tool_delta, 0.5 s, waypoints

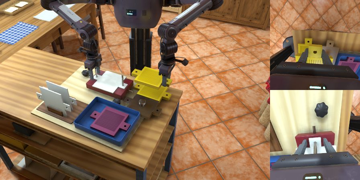R -253 975 1234, 0 100 0, 46 0 89, 58. L 150 888 1059, 0 100 0, -45 0 -89, 44. Base. Camera 1052, -1 67 75, 100 2 0

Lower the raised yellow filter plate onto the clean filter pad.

R543475429514500500500 L409510498500499500489 B500500500
